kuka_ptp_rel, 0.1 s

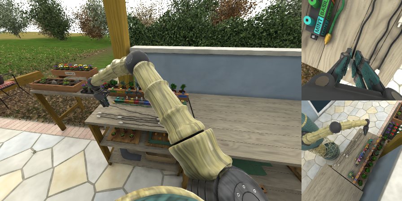R joints 115 10 32 63 133 66 158, 955 -148 58, 1 -16 -99, -80 60 -10, 12. Torso joints 570. Base. Head -36 35. Camera 121 -52 616, 66 -48 -57, -59 -81 0

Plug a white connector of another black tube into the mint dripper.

PTP_REL {A1 0.90, A2 -1.12, A3 -1.28, A4 0.49, A5 -2.07, A6 0.61, A7 -0.90}
GRIP(0.0)
